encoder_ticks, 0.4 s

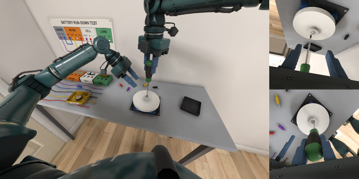R joints 131 -3 -118 66 -41 86 94, 466 44 1059, -1 -1 -100, -62 -78 1, 29. L joints 74 48 -58 103 106 -77 -33, 471 110 983, 6 -65 -76, 100 8 2, 56. Torso joints 305. Base. Camera 111 21 1242, 74 19 -65, 25 -97 0
3537,2017,710,2798,1581,3027,3122,29,2895,2594,1387,3216,3250,1170,1668,56,305,0,0,2048

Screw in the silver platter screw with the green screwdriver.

3480,2049,811,2808,1477,3072,2530,0,2895,2594,1387,3216,3250,1170,1669,56,305,0,0,2048
